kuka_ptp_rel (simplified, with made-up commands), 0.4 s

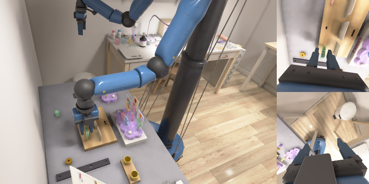R joints 19 24 90 0 -114 -11, 539 -374 249, 0 0 -100, -14 -99 0, 94. L joints 19 14 76 0 -90 86, 495 362 91, 0 0 -100, -97 -26 0, 28. Torso joints 831. Base. Camera 464 910 742, -23 -76 -61, -97 18 14

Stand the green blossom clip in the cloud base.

L: PTP_REL {A1 0.02, A2 0.00, A3 0.11, A4 0.01, A5 -0.11, A6 -0.02}
L: GRIP(0.2)
